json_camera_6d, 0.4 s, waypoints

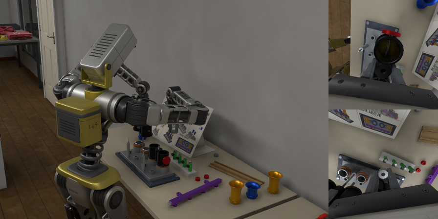R 48 110 1973, -2 95 32, 91 15 -39, 25. L -115 85 1998, -2 94 33, 86 -15 48, 37. Base. Camera 931, 2 -95 -33
{"right": {"position": [0.048, 0.110, 1.973], "rotation": [0.416, -0.287, 0.863, 0.909, 0.150, -0.389], "gripper": 0.025}, "left": {"position": [-0.115, 0.085, 1.998], "rotation": [-0.502, -0.293, 0.814, 0.865, -0.147, 0.481], "gripper": 0.037}, "base": [0.000, 0.000, 0.000]}

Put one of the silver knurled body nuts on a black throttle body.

{"right": {"position": [0.049, 0.110, 1.972], "rotation": [0.416, -0.287, 0.863, 0.909, 0.150, -0.389], "gripper": 0.000}, "left": {"position": [-0.116, 0.121, 2.011], "rotation": [-0.513, -0.294, 0.806, 0.858, -0.149, 0.492], "gripper": 0.001}, "base": [0.000, 0.000, 0.000]}
